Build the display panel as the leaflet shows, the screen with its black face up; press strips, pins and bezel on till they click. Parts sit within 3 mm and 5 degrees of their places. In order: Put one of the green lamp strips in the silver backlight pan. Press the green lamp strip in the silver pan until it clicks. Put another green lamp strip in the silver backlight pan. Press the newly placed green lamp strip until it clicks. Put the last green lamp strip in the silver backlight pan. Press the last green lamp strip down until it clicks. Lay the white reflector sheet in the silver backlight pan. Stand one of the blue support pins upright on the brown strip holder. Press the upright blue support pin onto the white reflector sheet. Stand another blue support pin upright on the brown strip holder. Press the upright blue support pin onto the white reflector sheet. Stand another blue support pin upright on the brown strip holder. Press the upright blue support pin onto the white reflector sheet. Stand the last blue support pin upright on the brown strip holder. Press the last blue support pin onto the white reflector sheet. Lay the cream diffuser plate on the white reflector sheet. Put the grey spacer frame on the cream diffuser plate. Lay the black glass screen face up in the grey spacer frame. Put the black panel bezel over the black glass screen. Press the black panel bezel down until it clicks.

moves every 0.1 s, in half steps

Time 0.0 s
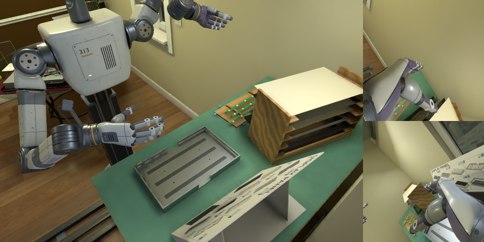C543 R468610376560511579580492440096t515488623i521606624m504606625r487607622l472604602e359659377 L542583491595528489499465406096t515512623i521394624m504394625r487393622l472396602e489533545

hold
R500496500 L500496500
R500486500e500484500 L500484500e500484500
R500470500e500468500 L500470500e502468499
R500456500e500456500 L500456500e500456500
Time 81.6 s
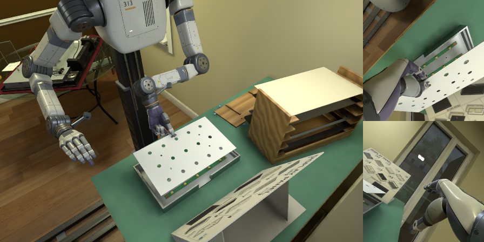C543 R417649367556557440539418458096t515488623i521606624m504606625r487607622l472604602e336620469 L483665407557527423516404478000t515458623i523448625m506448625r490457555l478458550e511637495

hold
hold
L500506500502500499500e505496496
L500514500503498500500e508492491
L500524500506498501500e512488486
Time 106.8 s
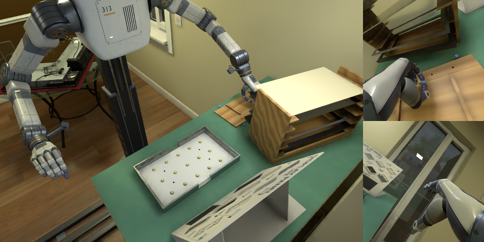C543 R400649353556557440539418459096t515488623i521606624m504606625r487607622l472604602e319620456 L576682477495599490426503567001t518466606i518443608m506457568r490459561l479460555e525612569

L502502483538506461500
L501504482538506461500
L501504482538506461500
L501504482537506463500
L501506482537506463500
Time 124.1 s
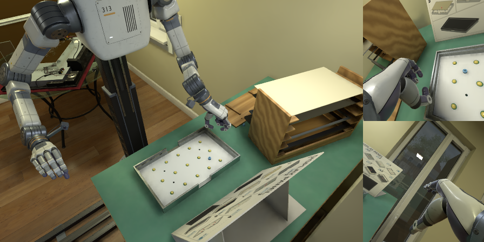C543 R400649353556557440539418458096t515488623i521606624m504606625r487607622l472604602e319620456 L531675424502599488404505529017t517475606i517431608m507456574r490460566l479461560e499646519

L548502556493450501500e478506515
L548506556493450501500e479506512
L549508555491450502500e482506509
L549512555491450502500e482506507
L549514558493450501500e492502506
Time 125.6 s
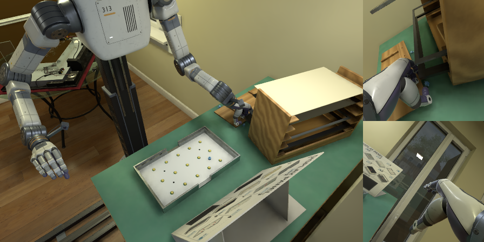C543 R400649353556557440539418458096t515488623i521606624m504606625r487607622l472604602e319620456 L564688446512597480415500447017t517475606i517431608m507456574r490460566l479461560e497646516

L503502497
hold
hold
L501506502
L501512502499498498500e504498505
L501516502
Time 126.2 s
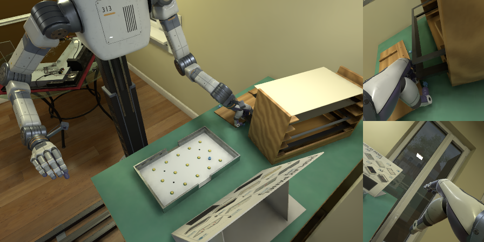C543 R400649353556557440539418458096t515488623i521606624m504606625r487607622l472604602e319620456 L565690446513597480416500446017t517475606i517431608m507456574r490460566l479461560e497646516

L500518500
L500516500
L500514500
L500510500
L500506500e511498507
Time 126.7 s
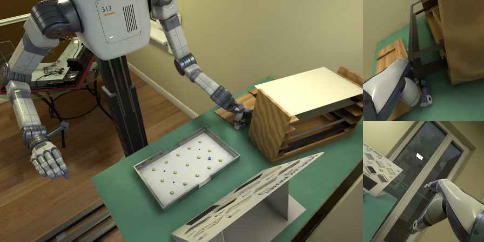C543 R400649353556557440539418458096t515488623i521606624m504606625r487607622l472604602e319620456 L565693446513597479416500446017t518475606i517431608m507456574r490460566l479461560e497646516

Le512498508
hold
Lt499499501
hold
Lt498499501
Lt499495500i500505500
hold
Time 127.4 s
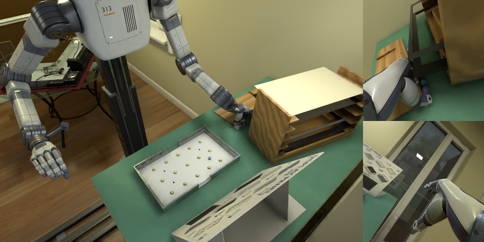C543 R400649353556557440539418458096t515488623i521606624m504606625r487607622l472604602e319620456 L565693445513597479416500446014t518474607i517434608m507456574r490460566l479461560e499646516

Li501505500
Li501505500
Lt499497500i501505500
Lt499502500i500505500
Li500505500
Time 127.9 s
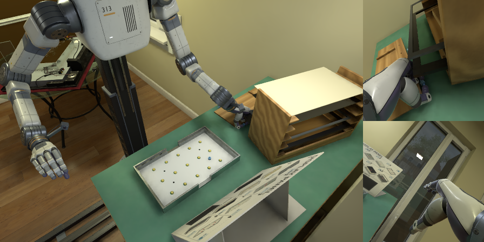C543 R400649353556557440539418458096t515488623i521606624m504606625r487607622l472604602e319620456 L565693446513597479416500446008t518471607i518441608m507456574r490460566l479461560e499646516

Li501505500
Lt499502500i501505500
Li501505500
Lt499498499i500501499
Lt499495498i500502497m500500497r500500497l500500497
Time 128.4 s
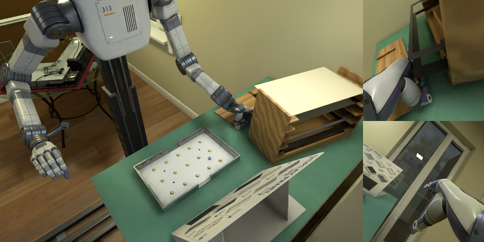C543 R400649353556557440539418459096t515488623i521606624m504606625r487607622l472604602e319620456 L565693446513597480416500446007t518473606i519446608m507456574r490460566l479461560e499646517

Ll501500497
Lt499496499i500504498m500500497r500500497
Lm500500497r500500497l501499498
Lm500500497l500500498
Lm500500497r500500497l500500498
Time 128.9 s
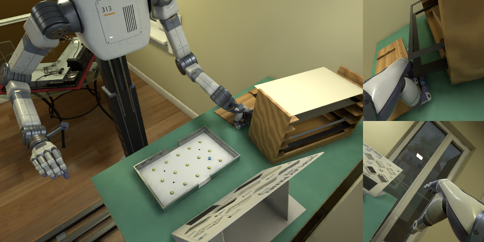C543 R400649353556557440539418459096t515488623i521606624m504606625r487607622l472604602e319620456 L565693446513597479416500446004t518469606i519445608m507456569r490460561l479460555e499646516

Lm500500497r500499497l500500498
L501500502
L501494502m500500497l500499498
L498484504
L498470510500502500500r500499499l500499499
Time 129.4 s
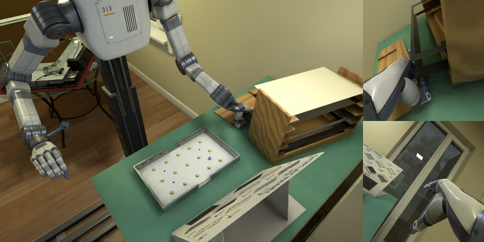C543 R400649353556557440539418458096t515488623i521606624m504606625r487607622l472604602e319620456 L564691446513597480416500446004t518469606i519445608m507456565r490459558l478459553e499646517

L496460521500506500500t500500499i501502499m500500501r500499500
L499456537500510500500m500500502r500499501l501500501
L509472562500518500500m500500503r500500502
L522488585500528500500l500501502e516484610
L532500597500532500500e520472627
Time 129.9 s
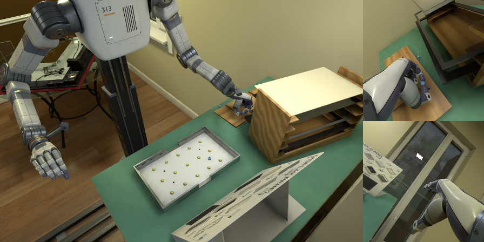C543 R400649353556557440539418458096t515488623i521606624m504606625r487607622l472604602e319620456 L567684461510597478408501460005t518470606i519445608m507456567r490458560l479460554e500645533

L533504599498534501500e519460626
L532506595498532501500e516454618
L529508584500528500500e515452601
L527518556500518500500
L522524524500508500500
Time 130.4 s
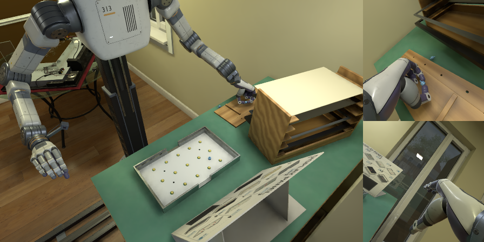C543 R400649353556557440539418459096t515488623i521606624m504606625r487607622l472604602e319620456 L574687480504597476402500482005t518470606i519445608m507456568r490458560l478460555e505634559

L514524504500502500500
L506520498
L502514499
L500508500
hold
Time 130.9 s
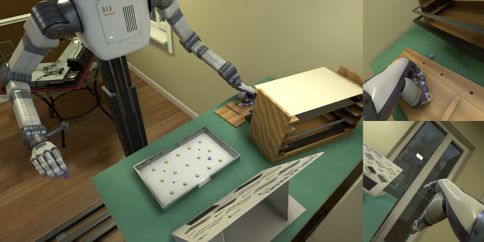C543 R400649353556557440539418459096t515488623i521606624m504606625r487607622l472604602e319620456 L576691480504597476402500483005t518470606i519445608m507456568r490458560l478460555e505635558

hold
hold
Li500501500
Lt500500501i500501500
Lt500502500i500498500
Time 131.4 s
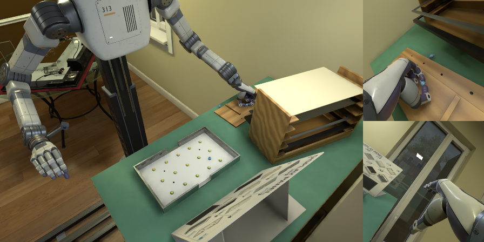C543 R400649353556557440539418459096t515488623i521606624m504606625r487607622l472604602e319620456 L576691480504597476402500482005t518470607i519445608m507456568r490458560l478460555e505635558

Lt500505500i500496499
Lt499509501i499487499m500500502r500500502l500500501
Lt499505500i498488500m500500504l500500502
Lt499499499i498492500m500500505l500500503
Lt500496499i499498500r500500502
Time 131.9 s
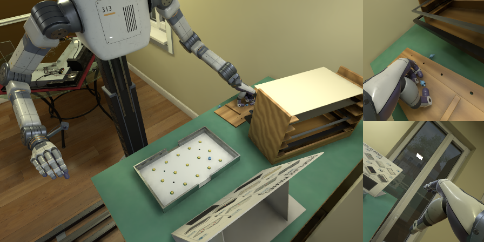C543 R400649353556557440539418459096t515488623i521606624m504606625r487607622l472604602e319620456 L576691480504597476402500482017t517476606i517432608m507456572r490458562l478460557e505635558

Lm499500503
Lr500500502l501500501
Lr500500502l501500501
hold
Lr500501501l500501501
Lt500498500i500501500r500501501
L500496500i500502499m500500499r500501500
L500490500500504500500t500497500i500503500m501500500r500501501
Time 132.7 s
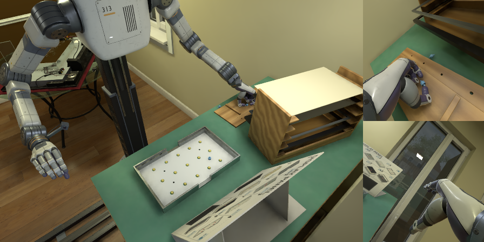C543 R400649353556557440539418459096t515488623i521606624m504606625r487607622l472604602e319620456 L576691480504597476402500482013t517473606i517433607m506456574r490459565l478461559e505635558

L502486499497518503500t500499500i500502500r499500500
L502488499493534503500t500499500i500502501m500500501r500500501
L501490502488544504500i500501500m499500500r500499500
L501494502489546506500t500501500r500500501
L501496502489548506500t500499500e558428543
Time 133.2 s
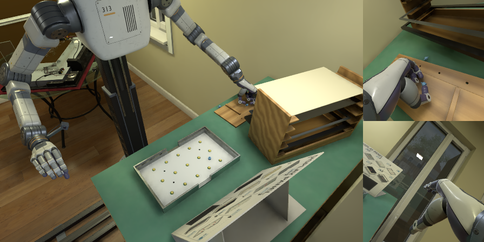C543 R400649353556557440539418459096t515488623i521606624m504606625r487607622l472604602e319620456 L575688480494595471401497510011t517471606i518435608m506456574r490459566l478461559e511626567

L502498499489550506500t500499500
L500500500488548507500t500499500
L500500500487546506500
L501498502488540504500
L501498502493532503500
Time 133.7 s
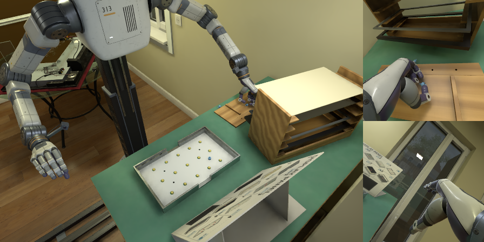C543 R400649353556557440539418459096t515488623i521606624m504606625r487607622l472604602e319620456 L575688479477592468413495550010t517470606i518435607m506456574r490460566l478461559e529605571

L503500503495526504500
L503502503495524504500e527472486
L504500502494526502500
L502500499493530503500e481540495
L500498497491534505500
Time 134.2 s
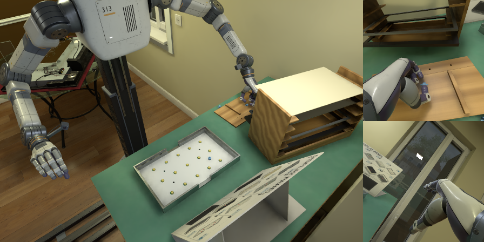C543 R400649353556557440539418458096t515488623i521606624m504606625r487607622l472604602e319620456 L575688480467590470427496568010t517470606i518435607m506456574r490460566l478461559e534602568

L498500501489540506500
L500500500490542503500
L502508499491534502500
L500514497494524502500
L499516498497512503500
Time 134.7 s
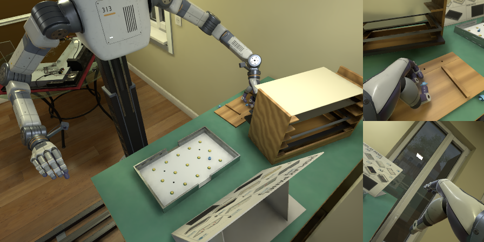C543 R400649353556557440539418458096t515488623i521606624m504606625r487607622l472604602e319620456 L575689480456586475451500587010t517470606i518435607m506456574r490460566l478461559e530613562

L498514501
L498512501
L500508500
hold
hold
Lt500496500i501505500
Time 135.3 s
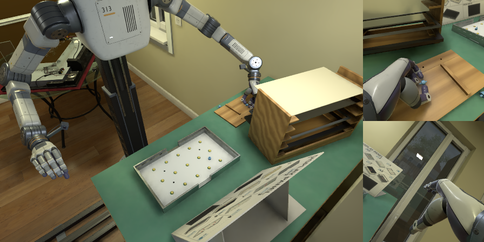C543 R400649353556557440539418459096t515488623i521606624m504606625r487607622l472604602e319620456 L574691480455586475452500588010t518470606i518435607m506456574r490460566l478461559e530615560

hold
hold
Lt499498500i500505500
hold
Lt499498500i500505500
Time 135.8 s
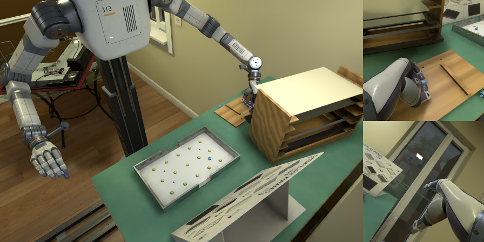C543 R400649353556557440539418459096t515488623i521606624m504606625r487607622l472604602e319620456 L574691480455586475452500588003t518466606i518442608m506457574r490460566l478461559e530615560

Lt500501500i500501500
Lt500499499i500502499m500500499r500500498l501500499
Lt500498498i500503498m501500497r500500497l501500497
Lt500496498
Lt500497499i500504499m500500497r500500497l501500497
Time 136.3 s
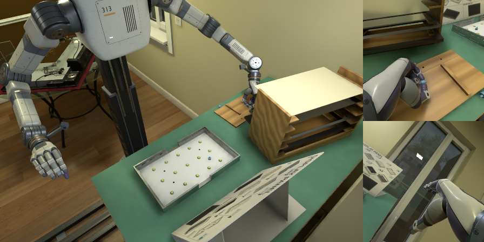C543 R400649353556557440539418458096t515488623i521606624m504606625r487607622l472604602e319620456 L574691480455586475452500588001t518465605i519443607m507457571r490460564l479461557e530615560

Lm500500497r500500497
Lm500500497l500500498
Li501504498m500500497r500500497l500499498
L500500500t500497499m500500497
L500496500
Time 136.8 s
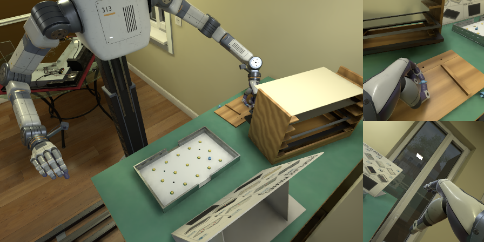C543 R400649353556557440539418459096t515488623i521606624m504606625r487607622l472604602e319620456 L574691480455586475452500588000t518465606i519443608m507456567r490460560l479460554e530615560

L500484500502500496500t500498500i500503499m500499498r500499498l500499499
L500468497507500489500t500499500i500502499m500499500r500498499
L502460493515498480500m500500501r500498500l500500501
L500458487523496468500m500500502
L499466483526496462500m500500502r500500501
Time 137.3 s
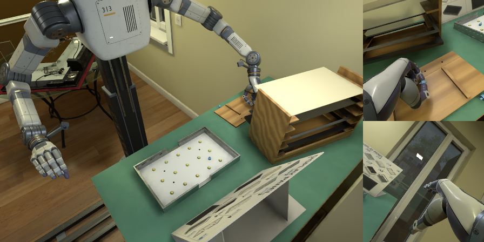C543 R400649353556557440539418459096t515488623i521606624m504606625r487607622l472604602e319620456 L575684479467593484451498587001t518466606i518443608m507456566r490458559l479460554e534605565

L497480484524498460500
L499490486522498464500
L499496486522496464500
L500500484526496462500
L500504484527496457500
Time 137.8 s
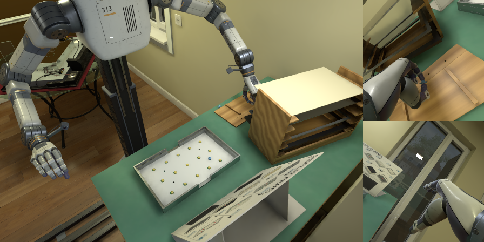C543 R400649353556557440539418459096t515488623i521606624m504606625r487607622l472604602e319620456 L576682476500600504448496585002t518466606i518443608m507456567r490458560l479460554e537600565

L503504485529494456500
L503504485529494456500t501497499i501503499
L503504482529496453500i501504499
L502506483531496455500t501496498i501504498m500500499
L502508483531496455500r499500499l500499499
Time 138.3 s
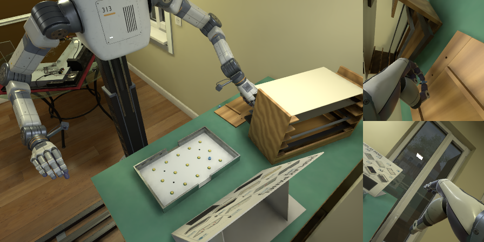C543 R400649353556557440539418458096t515488623i521606624m504606625r487607622l472604602e319620456 L578682472536589528443497582001t518466606i519444608m507456567r490458560l479460554e531616557

L503508485531494455500i500505497m500500498r499499498e479554445
L502510483531496455500t500496499i500504498l500499498e478550441
L502518483529496456500e477548439
L502528483527496460500
L503526487521498468500m500500499
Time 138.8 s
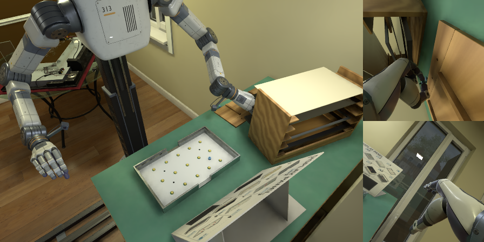C543 R400649353556557440539418458096t515488623i521606624m504606625r487607622l472604602e319620456 L579685469563560549439499579001t518465606i519444608m507456565r490458558l478459552e525629543

L501518492512500480500t501497499
Li500503499m500500501r500500501l501501501
L500504500502500499500m500500502r500501502l501501502
Lt500497499m500500503
Li501503498
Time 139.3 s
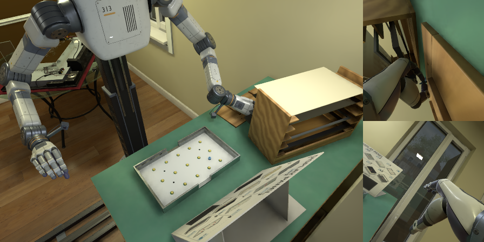C543 R400649353556557440539418459096t515488623i521606624m504606625r487607622l472604602e319620456 L580687468568551553439500579001t518466606i518444609m507456567r490458559l479460554e523631539

hold
hold
hold
L501502502
L503506500
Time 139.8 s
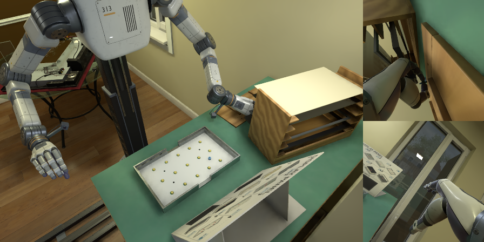C543 R400649353556557440539418459096t515488623i521606624m504606625r487607622l472604602e319620456 L580687468568552553439500579001t518466606i519444608m507456568r490459560l479460554e523631539

L502508499
L499506498
L500506500
hold
L500504500
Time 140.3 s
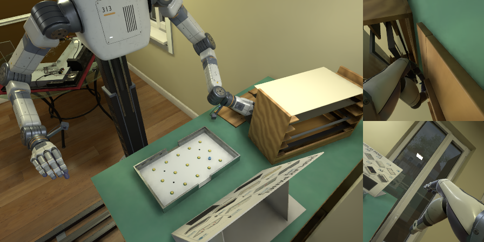C543 R400649353556557440539418459096t515488623i521606624m504606625r487607622l472604602e319620456 L580689468568551553439500579001t518466606i519444608m507456568r490459560l479460554e523632539

hold
hold
Lt500498499r500500501
Lt500499500i500501500r500500501
Lt500501500i500499500r500500499
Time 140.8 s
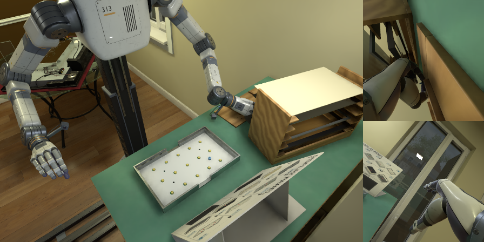C543 R400649353556557440539418459096t515488623i521606624m504606625r487607622l472604602e319620456 L580689468568552553439500579001t518466607i519444608m507456568r490459560l479460554e523632538

Lt500503500i500497500r500500499
Lt500505501i499495500
Lt500507500i499491499m500500502r500500502l500500502
Li499491500m500501504r500502503
Lt500504500i499496500m500501505r500502503
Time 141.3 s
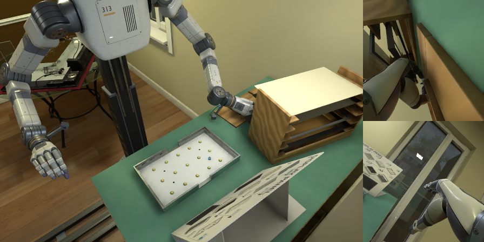C543 R400649353556557440539418458096t515488623i521606624m504606625r487607622l472604602e319620456 L580689468568552553439500579013t517473606i518435608m507456570r490459561l478460556e523632538

Lr500501503l500500502
L500498500493500508500i500502500m500500503
L501498502485500520500i500501500r500500502l500500502
L503496503477498529500t500499500r500500502
L503498503472500535500t500497500
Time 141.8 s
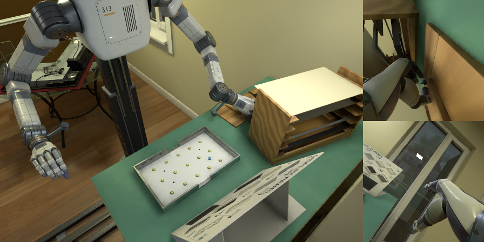C543 R400649353556557440539418458096t515488623i521606624m504606625r487607622l472604602e319620456 L580689468561564548438500579014t517474607i517435608m507457574r490460565l478460558e524630542

L503498503467500542500l501501501
L503498503464500547500
L501498502464500547500e525456544
L503498500462500546500
L503500503464500544500
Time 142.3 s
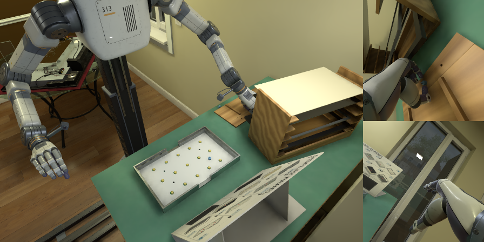C543 R400649353556557440539418459096t515488623i521606624m504606625r487607622l472604602e319620456 L579690468530592524439500579011t517472607i517435608m507457574r490460566l479461559e529620552

L503502503465500543500
L503500503470500537500
L501502502475500530500
L501502502483500521500
hold
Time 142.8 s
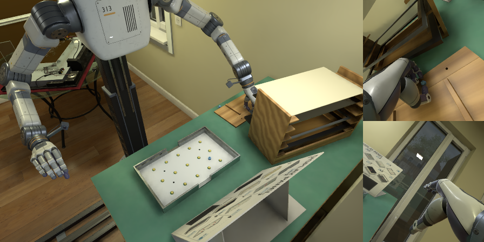C543 R400649353556557440539418459096t515488623i521606624m504606625r487607622l472604602e319620456 L578691467501600501439500579011t517472607i517435608m507457574r490460566l479461559e533612557

hold
L499500498
hold
hold
L501498502
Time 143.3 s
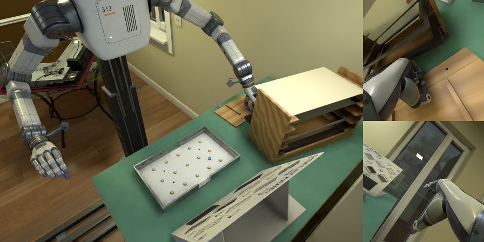C543 R400649353556557440539418459096t515488623i521606624m504606625r487607622l472604602e319620456 L578691467500600500439500579011t517472607i517435608m507457574r490460566l479461559e534612557

hold
L501498502
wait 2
L502500499
L503502500
hold
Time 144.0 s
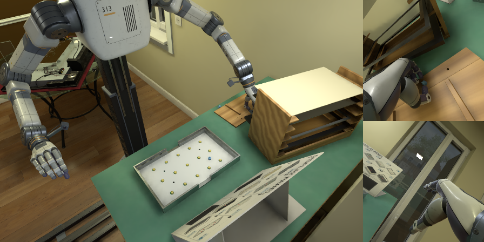C543 R400649353556557440539418458096t515488623i521606624m504606625r487607622l472604602e319620456 L579691467500600500439500579011t517472607i517435608m507457574r490460566l479461559e534612557

hold
hold
Lt501496500i501505500
hold
Li500505500
Lt500498500i501505500
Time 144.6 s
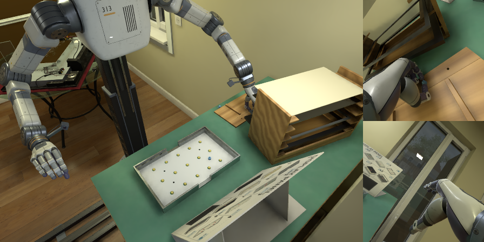C543 R400649353556557440539418459096t515488623i521606624m504606625r487607622l472604602e319620456 L579691467500600500439500579005t518468607i518440608m507457574r490460566l479461559e534612557

Lt500498500i501505500
Lt500502500i501505500
Lt500501499i500501499
Lt500498498i500502498m500500499r500499499l500500499
Lt500495498i500502498m500500497r500500497l500500497
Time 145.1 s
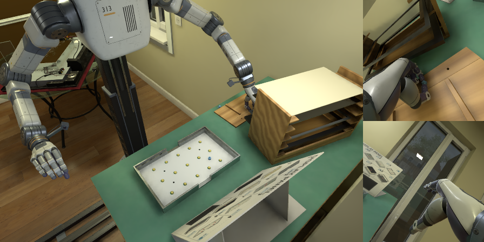C543 R400649353556557440539418459096t515488623i521606624m504606625r487607622l472604602e319620456 L579691467500600500439500579002t518467606i519444607m507457574r490460565l479461559e534612557

Li500503499
Lm500500497r500500497
Li501504499m500500497r500500497l501499498
Lt500496499m500500497l501499498
Li501505498m500500497r500500497l501499498
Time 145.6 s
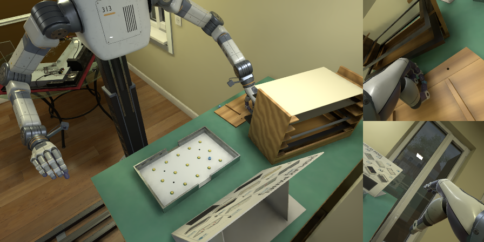C543 R400649353556557440539418459096t515488623i521606624m504606625r487607622l472604602e319620456 L579691467500600500439500579001t517466606i519444608m507457569r490460561l479460555e534612557

Lm500500497l500500498
Lt501495498i501505497m500500497r500499498l500499498
Lt501492496i501508495m500499498
Lt502489494i502511493m500499498r500499499l500499499
Lm500499498r500499498l500500499
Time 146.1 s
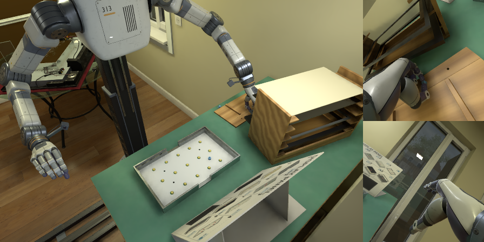C543 R400649353556557440539418459096t515488623i521606624m504606625r487607622l472604602e319620456 L579691467500600500439500579001t518466606i519444608m507456565r490459558l479459552e534612557

Lt501488494l500500499
Lm500499498
Lr499499499l500499499
hold
L500498500
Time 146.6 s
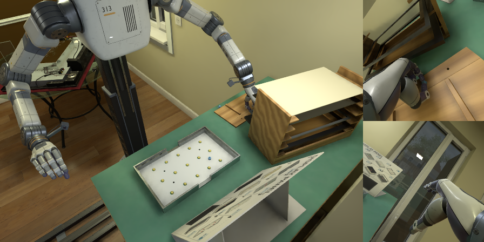C543 R400649353556557440539418459096t515488623i521606624m504606625r487607622l472604602e319620456 L579691467500600500439500579002t518466606i519444608m507455563r490458556l478458551e534612557

L500496500
L500490500
L500486500
L495486504
L487490513
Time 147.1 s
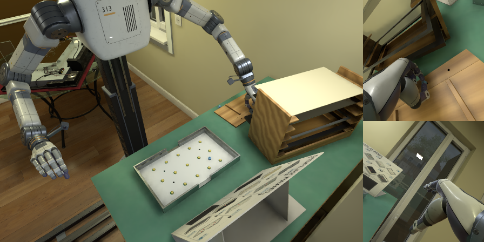C543 R400649353556557440539418458096t515488623i521606624m504606625r487607622l472604602e319620456 L578688468500600500439500579002t517466606i519444608m507455563r490458556l478458551e534611558

L481492521
L478492523
L478492523
L476494524
L473486514
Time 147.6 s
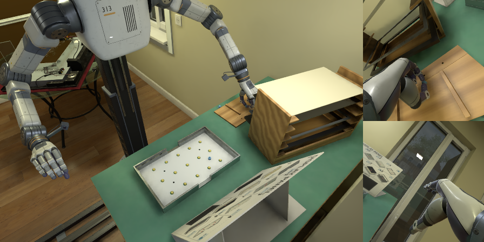C543 R400649353556557440539418459096t515488623i521606624m504606625r487607622l472604602e319620456 L572686474500600500439500579002t517466606i519444608m507455563r490458556l478458551e533606565

L467472494
L457466468
L445470447
L433482433
L430492426500502500500
